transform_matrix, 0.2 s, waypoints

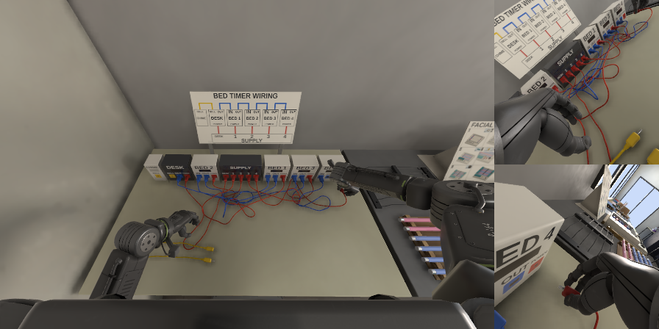R 528 -436 50, 14 1 -99, 8 -100 0, 8, tips 13 27 105, 25 46 105, 4 49 105, -11 46 103, -23 43 92. L 322 190 120, -4 -13 -99, -94 34 0, 28, tips 13 -19 104, 17 -60 105, 3 -59 105, -11 -60 102, -23 -62 91. Base. Head 0 50. Camera 129 -1 704, 64 0 -77, 0 -100 0
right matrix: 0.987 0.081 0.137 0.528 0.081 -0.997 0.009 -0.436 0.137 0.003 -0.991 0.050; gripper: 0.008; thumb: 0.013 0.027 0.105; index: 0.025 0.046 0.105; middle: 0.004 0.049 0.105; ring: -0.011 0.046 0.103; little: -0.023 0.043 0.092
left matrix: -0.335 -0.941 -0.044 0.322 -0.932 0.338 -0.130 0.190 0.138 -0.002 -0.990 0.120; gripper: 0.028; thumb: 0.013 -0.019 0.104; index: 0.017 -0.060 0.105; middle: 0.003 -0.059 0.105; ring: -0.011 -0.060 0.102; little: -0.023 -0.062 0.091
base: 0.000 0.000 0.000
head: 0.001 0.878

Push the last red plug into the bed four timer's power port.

right matrix: 0.990 -0.035 0.135 0.547 -0.034 -0.999 -0.005 -0.438 0.135 0.000 -0.991 0.048; gripper: 0.000; thumb: 0.017 0.059 0.090; index: 0.017 0.032 0.099; middle: 0.004 0.040 0.101; ring: -0.010 0.041 0.101; little: -0.023 0.044 0.092
left matrix: -0.335 -0.941 -0.044 0.322 -0.932 0.338 -0.132 0.191 0.139 -0.003 -0.990 0.120; index: 0.018 -0.060 0.105
head: 0.000 0.878
